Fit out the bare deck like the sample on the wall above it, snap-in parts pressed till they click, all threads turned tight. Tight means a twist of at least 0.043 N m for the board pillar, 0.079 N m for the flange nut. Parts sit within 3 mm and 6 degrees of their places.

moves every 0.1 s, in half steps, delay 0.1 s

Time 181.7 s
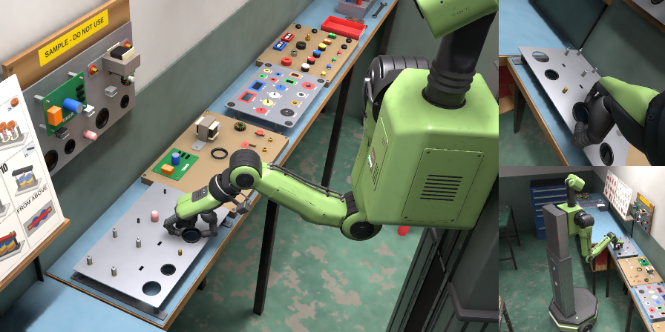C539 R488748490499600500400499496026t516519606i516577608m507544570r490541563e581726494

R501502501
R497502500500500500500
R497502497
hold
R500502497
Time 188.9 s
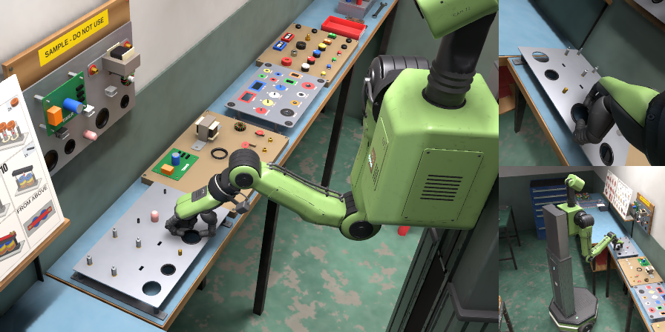C539 R488747490500600500400500496020t517523606i516573608m506544574r490540566e580726494

R517464588507528496500i500499499
R525474612508540497500
R526482619508546497500
R526494616510544499500
R523510610510540499500
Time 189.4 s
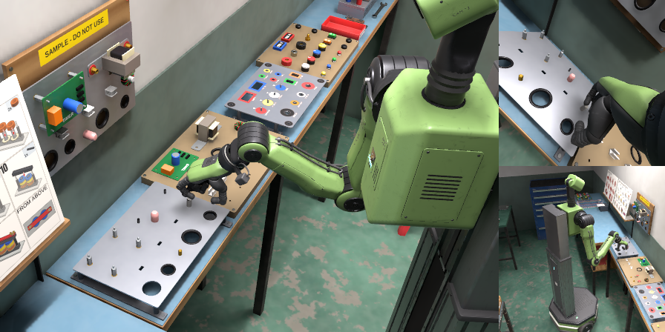C539 R494738513503600506403502525023t517521606i516574608m506544574r490540566e580724517

R520522588511524497500
R513528558513506496500
R506522531508498497500
hold
hold
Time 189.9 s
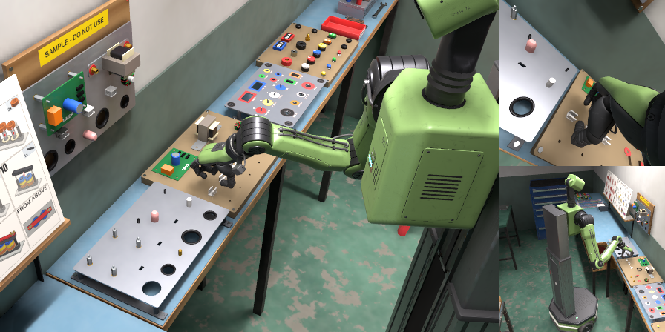C539 R498743533507599514409500542023t517521606i516574608m506544574r490540566e586717535

hold
hold
R500500500
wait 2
Rt500505500i500495500
hold
Rt500502500i500499500
Rt500506498i501494497m500500498r500500499
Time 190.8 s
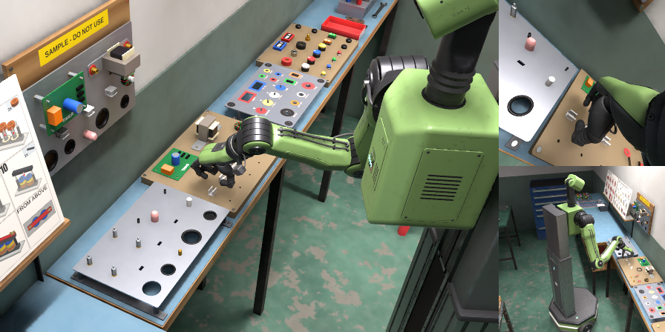C539 R498743533507599514409500542018t517524606i517570608m506544574r490540566e586717535

Rt500501500i500499500m500499500r501500500
Rt500503499i501494498m500500499r500500499
Rt500497501i499501501
Rt501499501i500501501m500500501r500500501
Rr500500501
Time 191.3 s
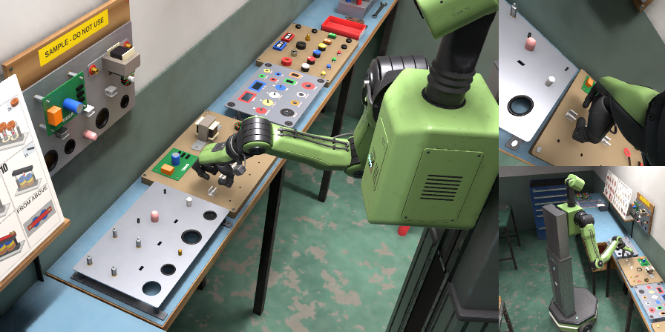C539 R498743533507599514409500542013t517527606i517566607m507544573r490540565e586717535

hold
hold
R499520496496500501500
R496538493494500503500
R497538494494500503500
R500530497496500501500
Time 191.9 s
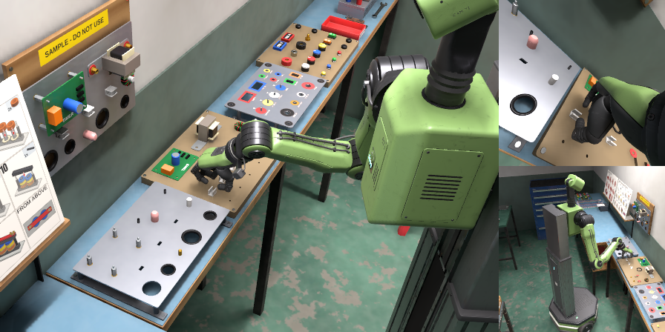C539 R498748533506599512409500542014t518526607i517568608m507543575r490540566e587718534

R501516499
R500504500
hold
hold
R500500500t500505500i501495500
hold
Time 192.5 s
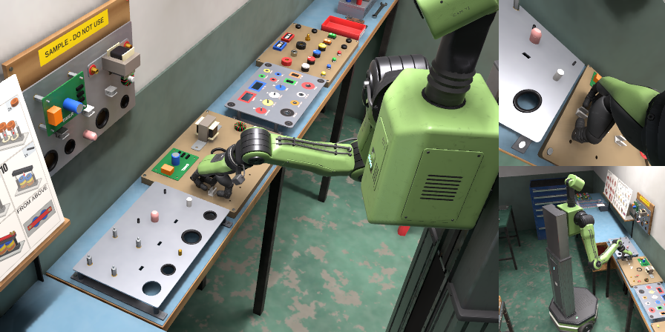C539 R498752532505599510409501542014t518526607i517568608m507543575r490540566e589718533

Ri500495500
Rt500502500i500495500
Ri500495500
Rt500501500i501495500
Rt500503500i501495500
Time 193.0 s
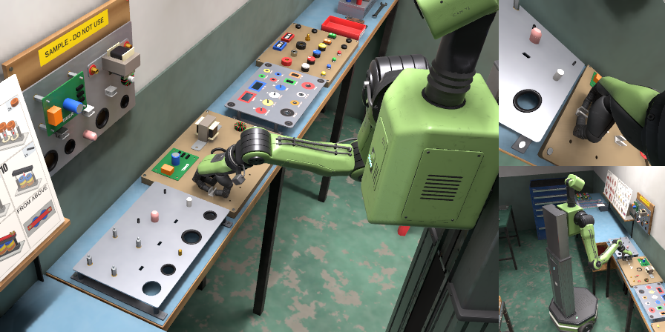C539 R498752532505599510409501542005t518532607i518560608m507543575r490540566e589718533

Rt500500499i500499500
Rt501506496i501494496m500500498r500500499
Rt501513492i502487491m500500497r500500497
Rt502518490i504483488m500500497
Rm500500497r500500497
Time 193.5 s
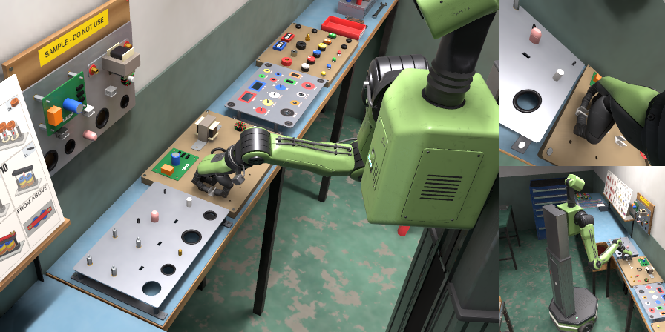C539 R498752532505599510409501542002t518534605i523558608m507543572r490540564e589718533

Rt503518491i499482488m500500497r500500497
Rm500500497
Rm500500497r500500497
Rt503518489m500500497r500501497
hold
